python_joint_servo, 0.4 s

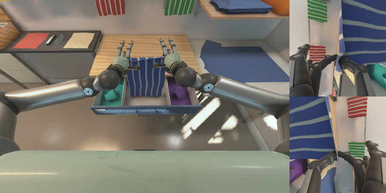R joints 56 52 -73 129 1 -64 78, 621 -104 1071, 93 21 -31, 31 1 95, 0, tips 0 -8 143, 23 78 145, 0 4 143, -23 78 145. L joints 60 49 -82 128 13 -66 72, 619 89 1059, 93 -21 -31, -32 0 -95, 0, tips 0 7 142, 23 -78 145, 0 -5 144, -23 -78 145. Torso joints 739. Base. Head 0 57. Camera 124 0 1451, 54 0 -84, 0 -100 0
right.servo_j([0.970, 0.900, -1.275, 2.258, 0.015, -1.117, 1.358])
right.gripper.move(0.000)
right.move_thumb(0.000, -0.008, 0.143)
right.move_index(0.023, 0.078, 0.145)
right.move_middle(0.000, 0.004, 0.143)
right.move_ring(-0.023, 0.078, 0.145)
left.servo_j([1.040, 0.857, -1.439, 2.236, 0.229, -1.149, 1.255])
left.gripper.move(0.000)
left.move_thumb(0.000, 0.007, 0.142)
left.move_index(0.023, -0.078, 0.145)
left.move_middle(0.000, -0.005, 0.144)
left.move_ring(-0.023, -0.078, 0.145)
torso.move(0.739)
base.move(0.000, 0.000, 0.000)
head.move(0.001, 1.002)

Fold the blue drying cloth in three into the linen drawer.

right.servo_j([0.970, 0.899, -1.272, 2.259, 0.011, -1.118, 1.361])
right.move_thumb(0.000, 0.016, 0.128)
right.move_middle(0.000, -0.029, 0.119)
left.servo_j([1.039, 0.857, -1.436, 2.237, 0.224, -1.149, 1.259])
left.move_thumb(0.000, -0.015, 0.128)
left.move_middle(0.000, 0.030, 0.118)
head.move(0.001, 1.000)
